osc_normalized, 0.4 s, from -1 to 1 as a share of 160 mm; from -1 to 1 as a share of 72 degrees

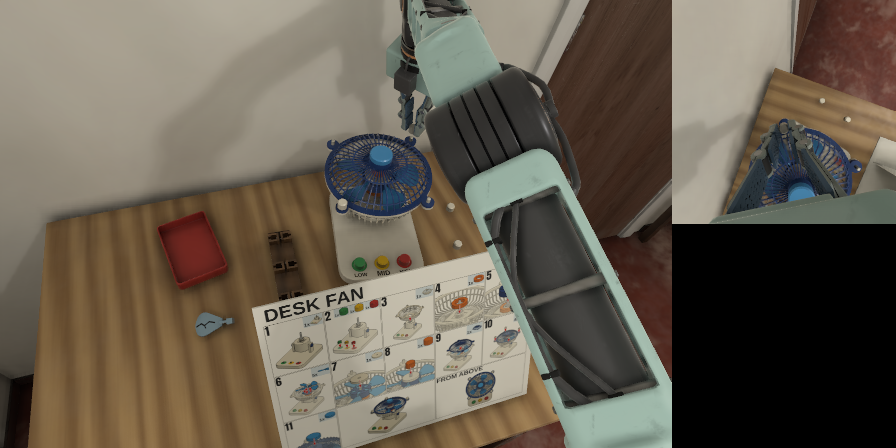R 751 -77 201, 12 -16 -98, -78 -63 1, 16. Base. Camera 124 242 807, 56 -16 -81, -21 -98 4

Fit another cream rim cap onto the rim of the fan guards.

[-0.003, -0.005, -0.122, 0.000, 0.000, 0.000, 1.00, 0.000, 0.000, 0.000]
